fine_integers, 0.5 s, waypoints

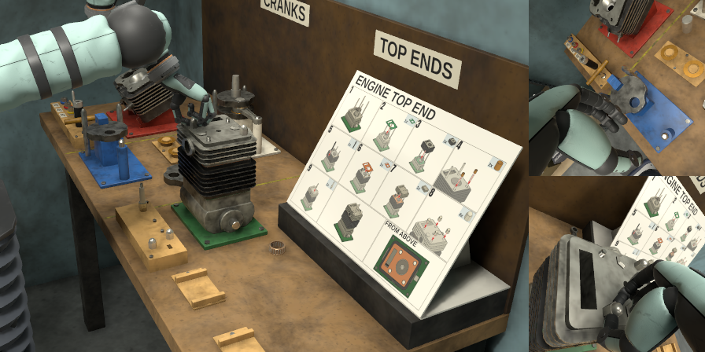R 541 -37 991, 0 0 -100, 77 -64 0, 4, tips 14 27 90, 15 49 91, 6 38 52. L 455 230 1047, -1 -42 -91, 0 -91 42, 32, tips 13 -16 105, 20 -61 105, 5 -62 105. Base. Camera 96 -1165 1477, 42 79 -44, 89 -46 2
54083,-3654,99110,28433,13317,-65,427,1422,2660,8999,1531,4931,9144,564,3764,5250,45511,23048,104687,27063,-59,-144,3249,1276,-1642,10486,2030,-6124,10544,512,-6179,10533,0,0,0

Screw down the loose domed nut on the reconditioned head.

54395,-3707,99041,20883,23534,-79,1326,1351,1999,9023,1566,5693,9154,564,3764,5449,45543,23011,104675,27070,-59,-141,3255,1239,-1614,10488,2047,-6143,10582,503,-6212,10522,-5,-6,-5
